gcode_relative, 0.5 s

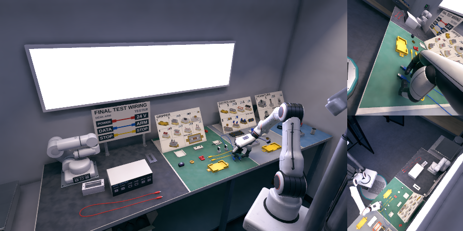R 423 -316 12, 4 6 -100, 68 73 7, 8, tips 24 46 155, 25 88 156, 9 61 105, -14 57 94, -30 56 85. Base. Camera 27 937 921, 59 -69 -42, -76 -65 2

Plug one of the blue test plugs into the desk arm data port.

G91 G1 X-5.5 Y-6.7 Z-5.9 A-3.2 B-0.5 C-0.3 S7.5
